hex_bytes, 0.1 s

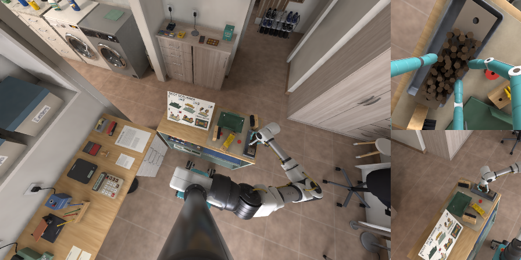R 489 1085 313, -2 100 0, -94 -1 33, 49, tips 0 -40 200, 21 18 201, -20 17 201. Base. Camera 1185, -1 93 36, 100 1 0

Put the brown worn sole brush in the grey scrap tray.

8007FF8677FD7F780ACE0800800800800800800800800800800800800
